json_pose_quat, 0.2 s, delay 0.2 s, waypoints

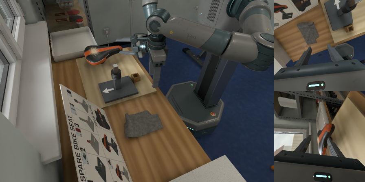R 687 -58 149, 73 -64 -23, -13 20 -97, 73. L 621 391 234, 0 0 -100, -14 -99 0, 71. Base. Camera 846 925 747, -19 -67 -72, -96 27 0
{"right": {"position": [0.687, -0.058, 0.149], "rotation": [0.274, -0.301, 0.724, -0.557], "gripper": 0.073}, "left": {"position": [0.621, 0.391, 0.234], "rotation": [0.001, 0.997, -0.071, -0.001], "gripper": 0.071}, "base": [0.000, 0.000, 0.000]}

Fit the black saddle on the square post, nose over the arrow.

{"right": {"position": [0.689, -0.059, 0.097], "rotation": [0.253, -0.253, 0.661, -0.659]}, "left": {"rotation": [0.003, 0.998, -0.068, 0.000]}}
